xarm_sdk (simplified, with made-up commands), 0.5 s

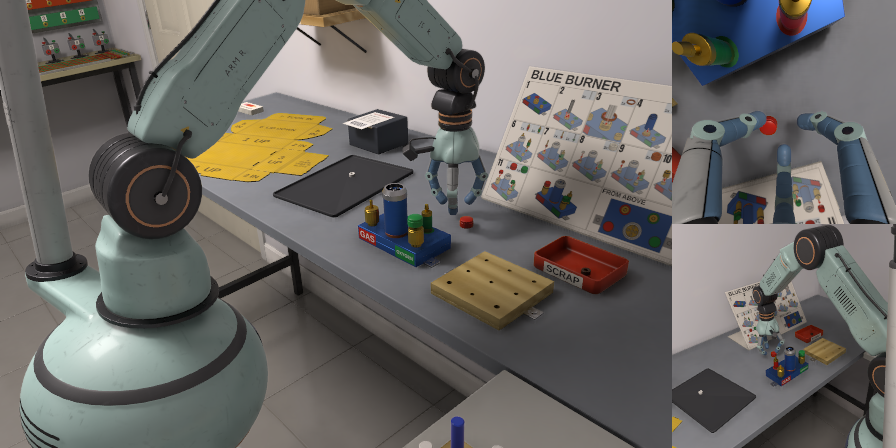R 514 -144 907, -1 0 -100, 89 45 -1, 42, tips 0 -32 146, 22 13 146, -26 15 146. Base. Camera -367 -664 1404, 64 61 -46, 65 -75 -9
arm.set_servo_cartesian([513.9, -144.1, 906.9, -179.6, -0.1, 116.6])
arm.set_gripper_position(251)
arm.move_thumb(0.0, -31.6, 146.0)
arm.move_index(21.9, 13.0, 146.2)
arm.move_middle(-25.7, 15.0, 145.8)
base.move(0.0, 0.0, 0.0)

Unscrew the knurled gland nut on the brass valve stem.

arm.set_servo_cartesian([447.9, -94.4, 985.8, -179.4, -0.1, 106.0])
arm.set_gripper_position(244)
arm.move_thumb(0.0, -28.3, 147.2)
arm.move_index(23.9, 14.1, 146.0)
arm.move_middle(-25.0, 14.3, 146.8)
